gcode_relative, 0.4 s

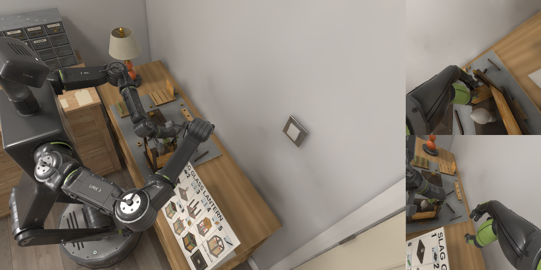R 523 -261 343, 0 1 -100, 65 76 1, 41, tips 15 19 124, 24 75 126, 6 75 125, -10 41 66, -22 39 59. L 484 -88 126, 9 2 -100, -99 -8 -9, 0, tips 15 -40 124, 25 -53 126, 7 -54 125, -10 -40 61, -21 -38 55. Base. Camera 192 -756 1130, 36 51 -78, 86 -50 8

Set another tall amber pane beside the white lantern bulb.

T1 G91 G1 X0.0 Y0.0 Z0.0 A0.0 B0.0 C0.0 S41.4
T2 G91 G1 X0.0 Y0.0 Z0.0 A0.0 B0.0 C0.0 S10.6
T2 M100 (thumb) -0.5 12.9 2.2
T2 M100 (index) 1.1 -11.7 1.5
T2 M100 (middle) 0.3 -9.4 1.7
T2 M100 (little) 0.8 0.1 1.0
